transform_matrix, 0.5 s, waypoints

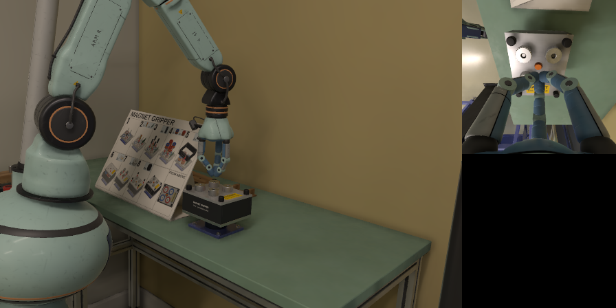R 356 23 162, 1 1 -100, 99 -13 0, 0, tips 0 -7 147, 7 3 147, -5 4 147. Base. Camera -120 -1060 472, 42 88 -22, 90 -43 5
matrix: 0.131 0.991 0.006 0.356 0.991 -0.131 0.008 0.023 0.008 0.005 -1.000 0.162; gripper: 0.000; thumb: 0.000 -0.007 0.147; index: 0.007 0.003 0.147; middle: -0.005 0.004 0.147
base: 0.000 0.000 0.000

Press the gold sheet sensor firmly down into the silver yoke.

matrix: 0.130 0.991 0.005 0.359 0.991 -0.130 -0.001 0.018 0.000 0.006 -1.000 0.251; gripper: 0.041; thumb: 0.000 -0.029 0.147; index: 0.024 0.014 0.146; middle: -0.025 0.015 0.146
